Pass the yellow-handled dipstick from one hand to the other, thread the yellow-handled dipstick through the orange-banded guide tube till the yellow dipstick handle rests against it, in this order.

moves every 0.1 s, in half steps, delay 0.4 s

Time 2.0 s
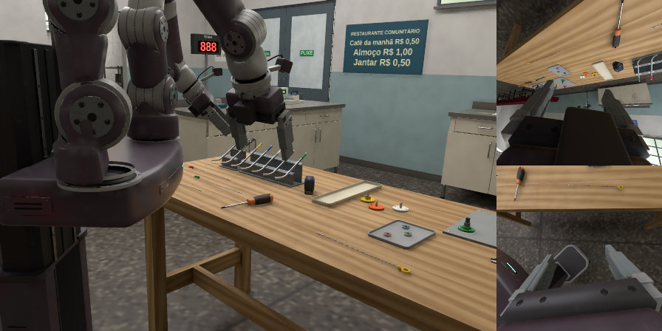C514 R514542449517590539585507447094e454441416 L489545554567573517489488599094e446444513

B526452557
B523457551
B519463544
B516469537
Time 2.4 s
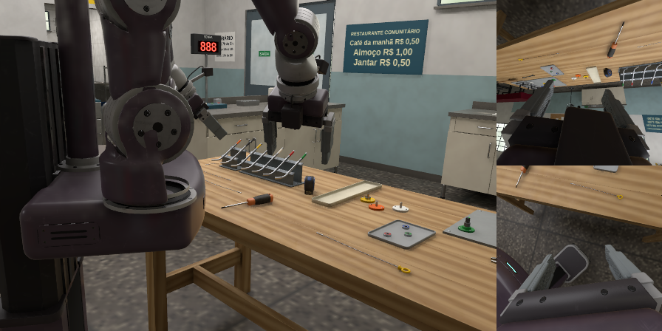C514 R530542442509590542594507466094e478441397 L483545540561573530468488594094e450444490

B512476529
B508483521
B505490512
hold
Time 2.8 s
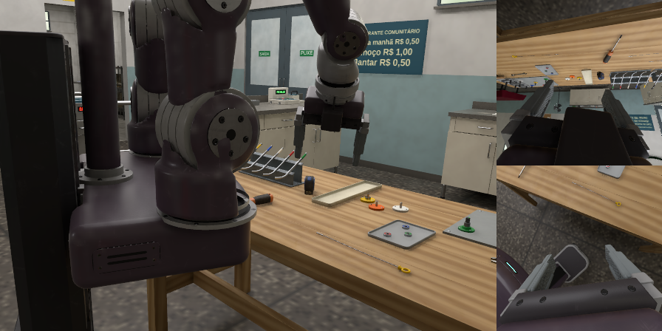C514 R542542439502590543598507480094e498441387 L481545529556573539455487588094e455444474

hold
hold
hold
hold
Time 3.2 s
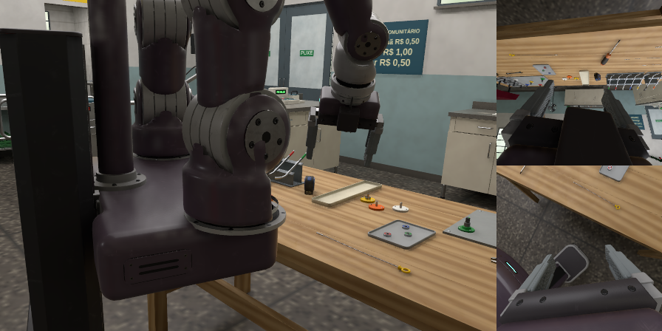C514 R546542439500590543599507486094e507441383 L481545525554573542450487586094e459444468

hold
R507504502502500499464 L506500500505504503460
R513510509504498499500 L514502504510510505460
R526522517506498498500 L528504509520520511464
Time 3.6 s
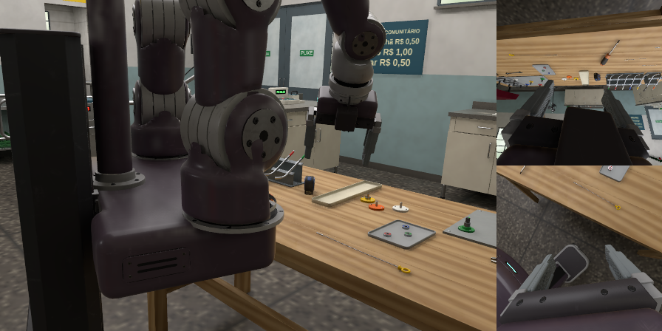C514 R545542440500590543599507485094e507441383 L480545526554573542450488586094e459444468

R538532524508498500500 L539504512529528514500
R551540533512496499500 L548504515535534519500
R559546539513496496500 L551506517537538520500
R562550540515496496500 L553508516539540520500
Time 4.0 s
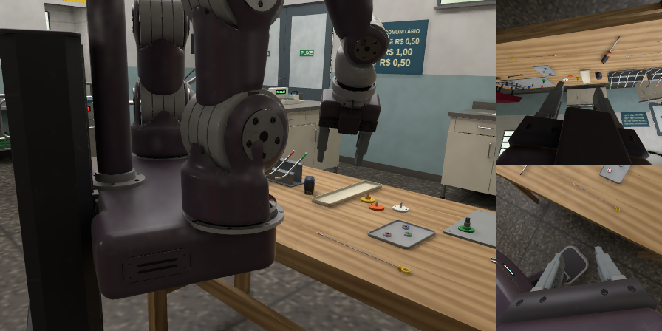C514 R547543440500590544599507486058e509441385 L482545526554572543453483587057e459444468

R560550541515496496500 L553506516539540520500
R559550539515496496500 L553506516539540520500e515508537
R559550537515496496500 L552506514539540520500e520506546
R559552537515496496500 L550506515539540520500
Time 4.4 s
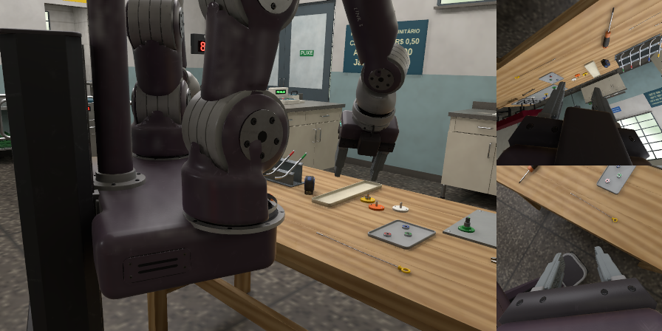C514 R558553449499586551599507490058e522447393 L493547530556569547483454587052e460446470

R557554538515496496500 L553504516541540519500e523512537
R554556536515496496500 L552504514541540519500
R554558534513496496500 L552506514539540520500e530514539
R553560533513496496500e532542516 L552506514539540520500e528518533
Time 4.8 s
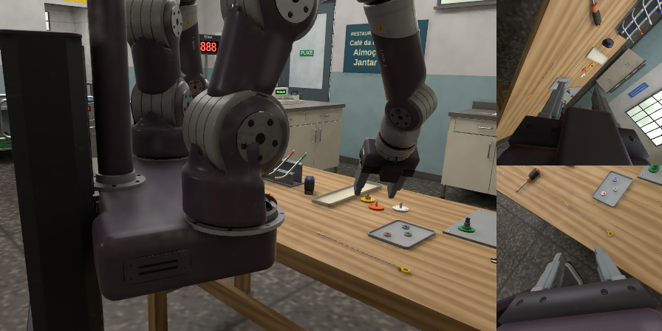C514 R571565457498580560600506495058e538458401 L504549534559564549517431571052e463448478

R551560533513498494500 L552506514539540520500
R552562535513496496500 L552506514539540520500
R551560533513496496500 L551506512539540520500
R551560531513498496500 L549508513539540520500
